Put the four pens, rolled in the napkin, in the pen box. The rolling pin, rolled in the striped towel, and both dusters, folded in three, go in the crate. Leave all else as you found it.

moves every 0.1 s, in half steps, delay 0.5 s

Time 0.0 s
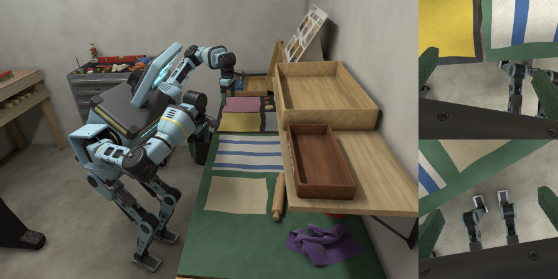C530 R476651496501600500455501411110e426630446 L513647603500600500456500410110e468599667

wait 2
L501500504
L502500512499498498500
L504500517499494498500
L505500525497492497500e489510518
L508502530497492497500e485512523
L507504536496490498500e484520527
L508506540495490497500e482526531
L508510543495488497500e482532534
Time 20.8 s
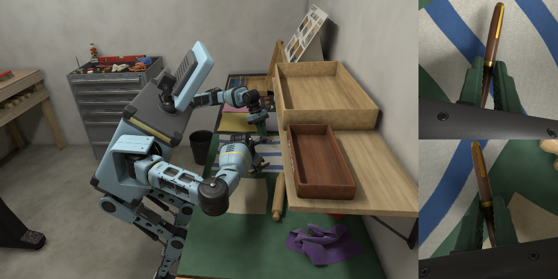C530 R536691505535589529564500423014e485649416 L553689574525589462416500446013e493661652

R478504456500466500500e463498466 L459498461500526500500
R480506452500466500500e461498467 L462498461501524502500
R481506450501466502500e463500469 L466498463501522502500
R481508450501468502500 L467500465500522500500
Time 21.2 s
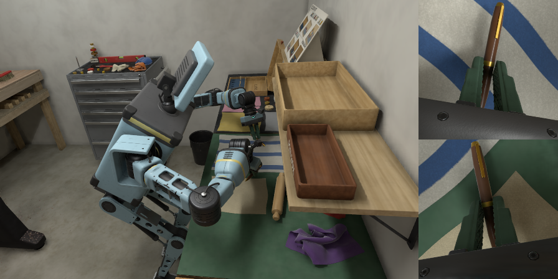C530 R530691498527589536580500440014e478650409 L543689566516589457407500464013e494661651

R484508453500472500500 L474500470500518500500
R486508459499476498500 L478498474500516500500
R491508468498482501500 L482500479500514500500
R495508478498490501500 L487500482498510501500
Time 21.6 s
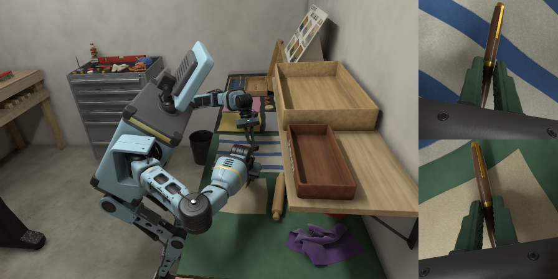C530 R526692489518589542593500462014e470650402 L534689558508589456402500481013e497662647

R497510487500496500500 L494500490
R498512494 L497500497500502500500
R499512496
R500512497
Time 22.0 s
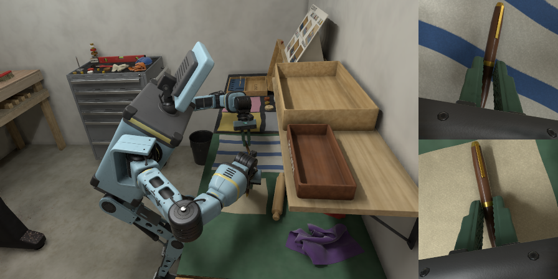C530 R522694479509589545598500481014e465651398 L529689551502589455400500495013e500663643

R499510498
R500508500
hold
R500502500
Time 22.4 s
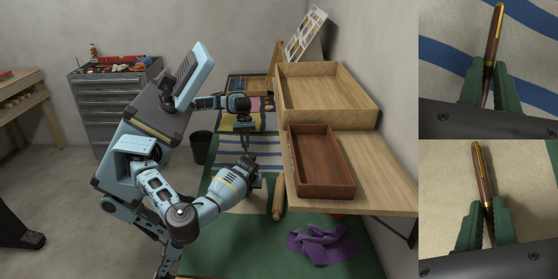C530 R522696477507589545599500484014e463652397 L528689549500589455400500498013e501663642

hold
hold
R500500500500500500514
R500500500500500500509
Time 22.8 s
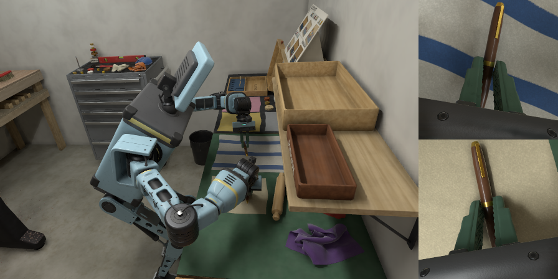C530 R522698476507589545599500484014e463653397 L528689549500589455400500498013e501663642

hold
hold
hold
hold
R500498500
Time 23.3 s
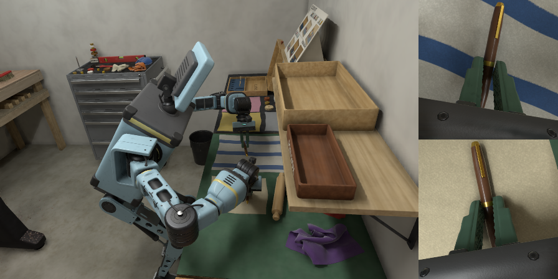C530 R522698476507589545599500484024e463653397 L528689549500589455400500498013e501663642

R500488497
R499478493
R498470486 L498500491
R497468481500500500503 L496500480
R496470477500502500500 L493500464500504500500
R495474473500506500500 L490502451
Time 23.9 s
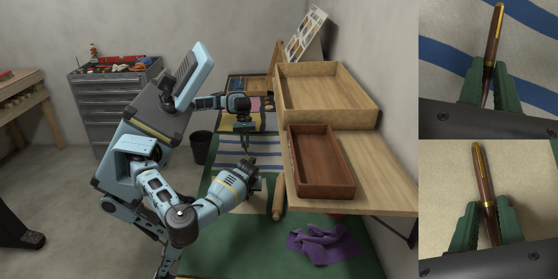C530 R522698476507589545599500484023e463653397 L528689549500589455400500498013e501663642

R491476465500512500500e470482483 L487504435500506500500
R489476459500518500504 L485502424499506498500
R487478454500522500500 L484502416499508498500
R484480450500524500500 L482504411500508500500e533498419
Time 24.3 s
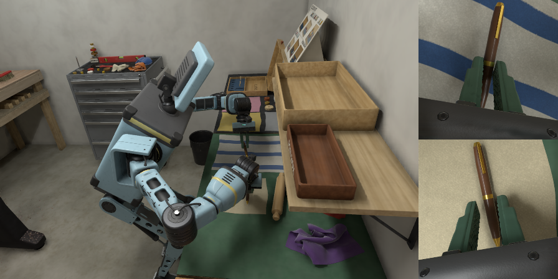C530 R521691473508589545599500484026e460650395 L527689546500589455400500499013e503664639

R486480449500526500500 L481504406500508500500
R487482451500526500504 L482504405500508500500
R488484455498526501500 L482504408500508500500
R488488461498524501500 L483502412499506498500
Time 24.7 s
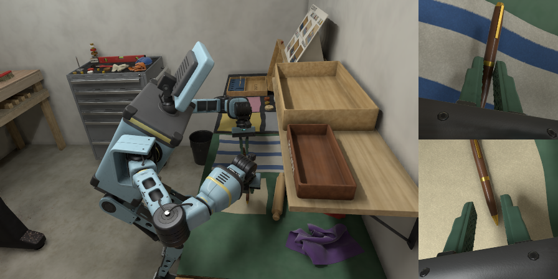C530 R519686465512589544596500474030e452647391 L524689532498589454400500503013e510666625

R490490467500518500500 L484502419499506498500
R492494475500514500500 L485502426499506498500
R497496487500508500500 L488502442500506500500
R499498496500502500503 L491502455500504500500
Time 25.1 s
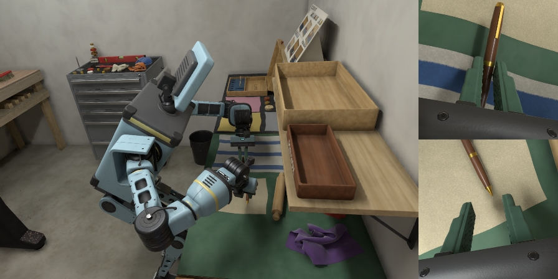C530 R516682454521589541590500456034e442645387 L521691512495589455400499510013e516666606

L495500475
hold
hold
hold
